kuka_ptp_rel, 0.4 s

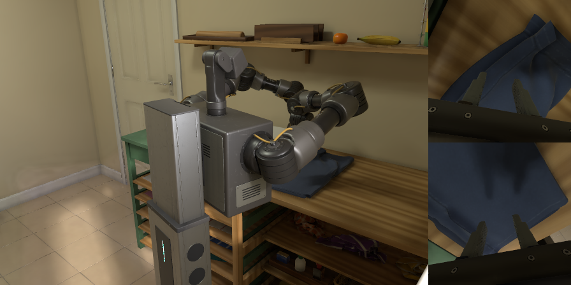R joints 108 -3 -104 94 -69 19 24, 459 40 76, -6 8 -100, -26 -96 -6, 46. L joints 111 15 -126 76 -57 19 9, 662 185 74, 18 -4 -98, 57 -81 14, 46. Torso joints 619. Base. Camera -599 -950 704, 52 78 -34, 82 -57 -4

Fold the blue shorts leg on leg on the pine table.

R: PTP_REL {A1 1.08, A2 -6.15, A3 -0.12, A4 -0.50, A5 0.50, A6 -0.27, A7 -6.35}
L: PTP_REL {A1 -1.09, A2 -1.01, A3 0.03, A4 -2.66, A5 1.12, A6 -0.82, A7 -14.64}
SET_torso({t1 -1.5})
